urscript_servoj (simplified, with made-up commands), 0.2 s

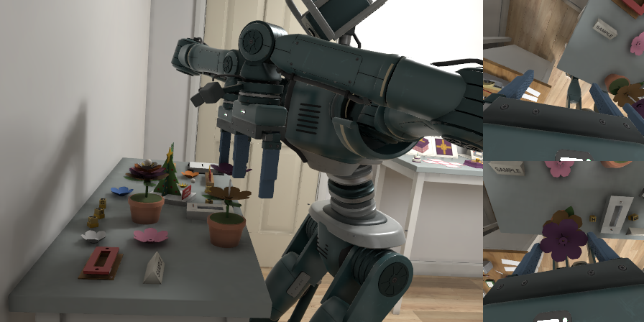R joints 105 4 -90 108 -76 86 -81, 299 66 177, 1 0 -100, 9 -100 0, 89. L joints 110 75 -92 126 -75 101 -126, 339 305 207, 0 1 -100, 4 -100 -1, 109. Torso joints 394. Base. Camera 564 918 367, -31 -93 -20, -95 30 9
right: servoj([1.8366, 0.0662, -1.5753, 1.8853, -1.3206, 1.5024, -1.4207])
right: rq_move(49)
left: servoj([1.9272, 1.3071, -1.6108, 2.1945, -1.3161, 1.7695, -2.1907])
left: rq_move(2)
set_torso([0.394])
set_base([0.000, 0.000, 0.0000])

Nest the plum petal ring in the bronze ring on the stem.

right: servoj([1.8259, 0.0677, -1.5880, 1.8938, -1.3353, 1.4917, -1.4159])
right: rq_move(50)
